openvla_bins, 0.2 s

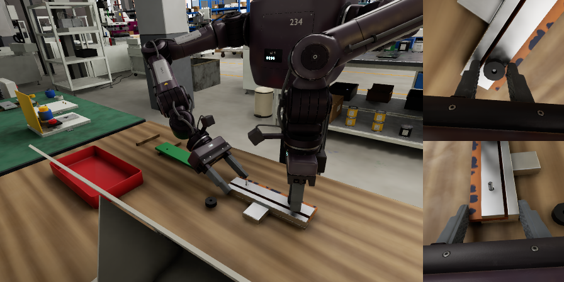R 59 102 634, 66 70 -27, -65 36 -67, 63. L 176 121 531, 5 90 44, 22 -44 87, 35. Base. Camera 1240, -5 -90 -43

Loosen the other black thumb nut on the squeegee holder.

128 128 128 128 128 128 111 128 128 127 133 203 164 27 128 128 128
